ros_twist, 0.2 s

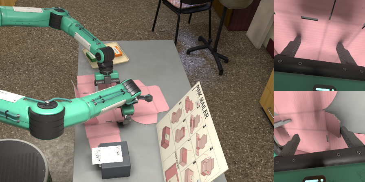R 693 -172 877, -4 42 -91, 6 -90 -42, 104. L 648 -2 818, 1 -35 -94, 100 3 0, 90. Base. Camera 512 -1129 1847, 18 73 -66, 98 -20 5

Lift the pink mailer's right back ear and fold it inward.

right_twist: {linear: {x: 0.001, y: 0.031, z: -0.009}, angular: {x: -0.10, y: 0.15, z: 0.01}}
right_gripper: {position: 0.104}
left_twist: {linear: {x: -0.001, y: -0.003, z: 0.001}, angular: {x: 0.00, y: 0.00, z: 0.00}}
left_gripper: {position: 0.090}
cmd_vel: {linear: {x: 0.000, y: 0.000}, angular: {z: 0.00}}
